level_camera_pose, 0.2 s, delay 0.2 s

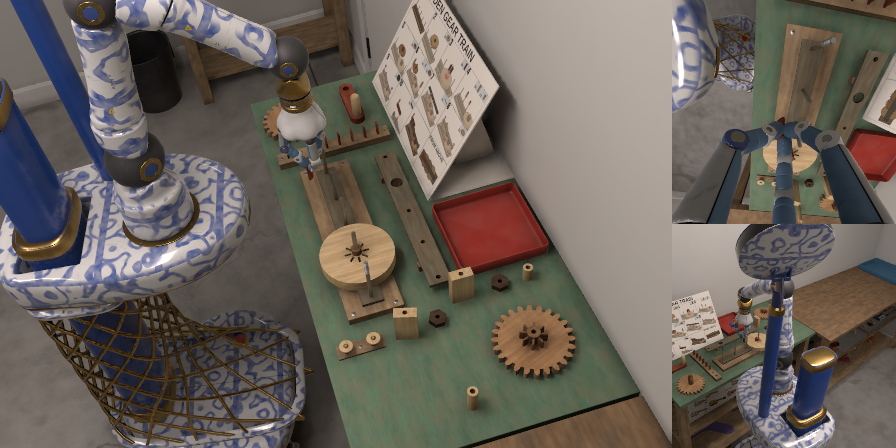R -193 1077 1099, 0 100 0, 99 0 -12, 2, tips 0 -9 147, 6 4 146, -9 6 147. Base. Camera 2092, -10 75 65, 99 13 0
R452769525500600500599500488002t500500500i500500500m500500500 B500500500

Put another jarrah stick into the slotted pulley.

R466776505500600499587500450000t500503499i499500500m503497498
